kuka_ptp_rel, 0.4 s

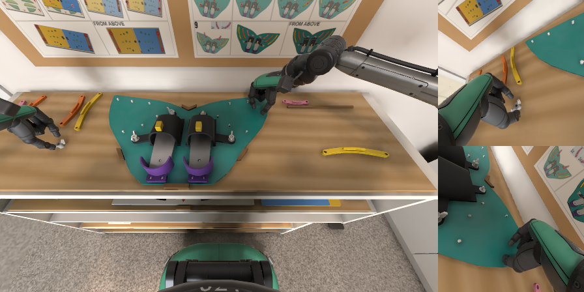R joints 91 54 -83 104 79 -53 6, 564 -127 31, 0 0 -100, 72 70 0, 10, tips 15 29 125, 15 65 125, 7 44 74, -10 40 66, -22 39 59. L joints 86 109 -81 128 65 -52 43, 429 441 45, 1 0 -100, -97 -24 -1, 15, tips 15 -26 124, 15 -68 126, 7 -44 74, -10 -40 66, -22 -39 59. Torso joints 173. Base. Head 0 43. Camera 173 0 384, 57 0 -82, 0 -100 0

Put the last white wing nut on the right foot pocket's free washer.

R: GRIP(9.5)
R: SET_thumb({thumb_x 0.0, thumb_y -0.5, thumb_z -1.1})
L: PTP_REL {A1 -0.77, A2 -0.28, A3 -1.11, A4 -0.17, A5 -1.61, A6 1.37, A7 1.04}
L: GRIP(14.7)
